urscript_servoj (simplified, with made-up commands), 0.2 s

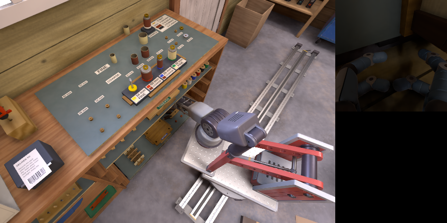R joints 29 115 13 46 44 -129, 997 -263 68, 48 30 -82, 25 86 45, 55, tips 19 -14 136, 18 57 147, -18 11 108, -18 -11 108. Torso joints 5. Base. Camera 359 438 1444, 21 -45 -87, -90 -43 1
servoj([0.5096, 1.9997, 0.2296, 0.7974, 0.7623, -2.2574])
rq_move(143)
set_thumb([0.019, -0.014, 0.136])
set_index([0.018, 0.057, 0.147])
set_middle([-0.018, 0.011, 0.108])
set_ring([-0.018, -0.011, 0.108])
set_torso([0.005])
set_base([0.000, 0.000, 0.0000])

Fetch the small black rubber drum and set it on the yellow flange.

servoj([0.4896, 2.0087, 0.2031, 0.7114, 0.7492, -2.1797])
set_torso([0.004])
set_base([0.000, 0.000, 0.0001])
